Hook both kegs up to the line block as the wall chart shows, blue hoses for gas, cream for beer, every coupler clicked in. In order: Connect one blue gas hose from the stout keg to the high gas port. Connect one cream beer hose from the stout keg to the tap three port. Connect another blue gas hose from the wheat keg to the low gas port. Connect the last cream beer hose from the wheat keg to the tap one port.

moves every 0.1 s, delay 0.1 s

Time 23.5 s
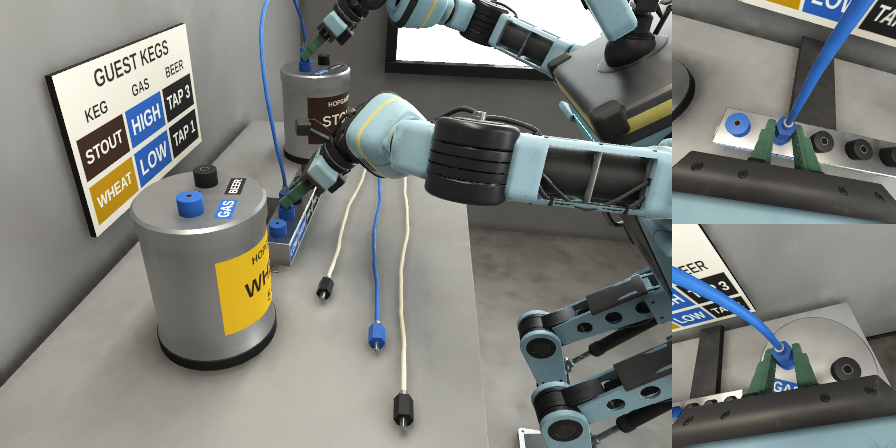C530 R482569567431571514519500598024e592550580 L475613468430570514519499598024e538558389

hold
hold
hold
hold
R501501500500500499531 L500500500500500500531
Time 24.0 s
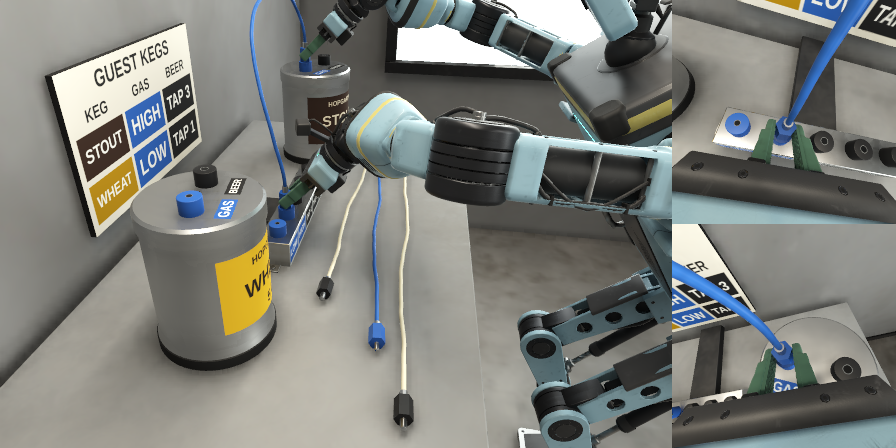C530 R482569567431571514519500598024e592550580 L475613468430570514519499598024e538558389

R502501500 L501500500
R504500499 L504499499
R506498499 L507499499
R511496498 L510498498499501499500
R515496498501498499500 L514497497498501499500e501493496
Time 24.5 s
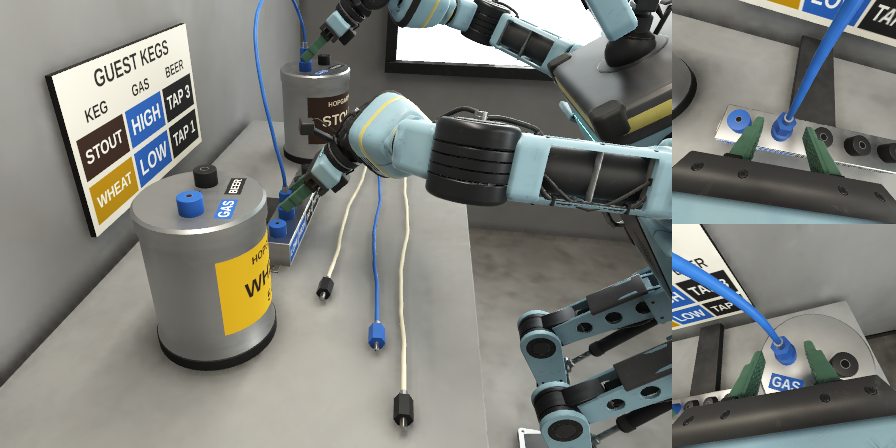C530 R484569567431571514519500598055e593550581 L477612468430570514519499598055e538557388

R519495498503496497500e512494507 L517496496497503498500e502490495
R522495498504495495500 L518497496495504496500
R523495498506493493500 L517497495493506495500
R523498500508491492500 L516500495491508494500
R523499502509489491500 L513500494489509493500
